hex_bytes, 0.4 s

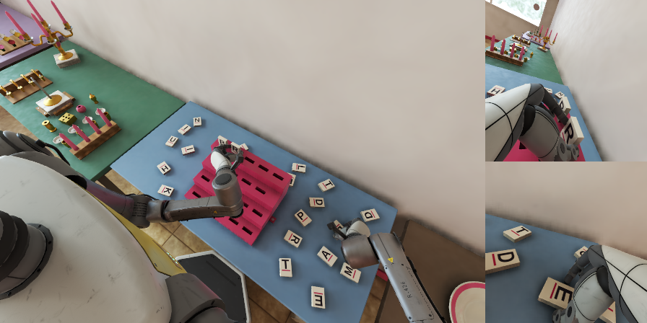R 361 835 237, -13 97 20, 83 0 56, 31, tips 13 18 134, 16 84 135, 7 47 81, -11 43 71. L -43 671 500, 48 51 71, 84 -3 -55, 22, tips 14 -23 134, 17 -75 136, 7 -48 68, -11 -46 61. Base. Camera 852, -1 83 55, 100 2 0

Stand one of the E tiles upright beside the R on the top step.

7F480180A800800800ED68088667F58077937F48007F67EB8008067F47D97FF810800800800C2D7FF85280D7F87A7810800800800800800800800800800
